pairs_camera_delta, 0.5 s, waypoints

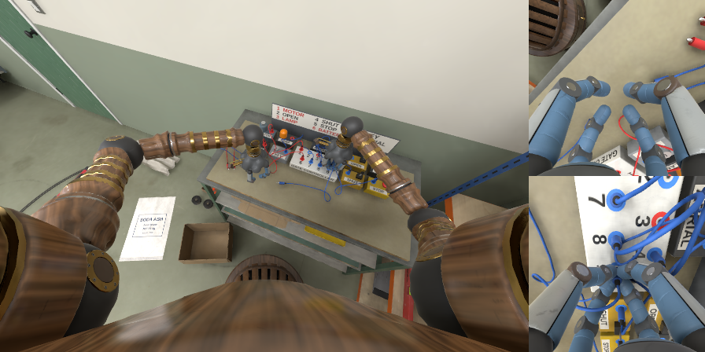R 347 -57 986, 2 48 88, 93 -33 16, 6, tips 0 -13 179, 13 0 178, 0 13 180, -13 0 179. L -44 -10 948, 0 50 87, -94 -30 17, 34, tips 0 27 179, 27 0 179, 0 -27 179, -27 0 179. Base. Head 0 60. Camera 919, 0 -50 -87

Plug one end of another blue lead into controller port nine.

R: position x=-2 y=+11 z=+18 rotation rx=+0.1 ry=-0.1 rz=+0.0 grip=-6 thumb thumb_x=+0 thumb_y=+32 thumb_z=-24 index index_x=-44 index_y=+0 index_z=-38 middle middle_x=+0 middle_y=-47 middle_z=-41 ring ring_x=+45 ring_y=+0 ring_z=-38 | L: position x=+0 y=+0 z=+0 grip=+1 index index_x=+0 index_y=+0 index_z=+0 middle middle_x=+0 middle_y=+0 middle_z=+1 ring ring_x=+0 ring_y=+0 ring_z=+0 | base forward=+0 left=+0 turn_left=+0.0 | head pan=+0.1 tilt=+0.0
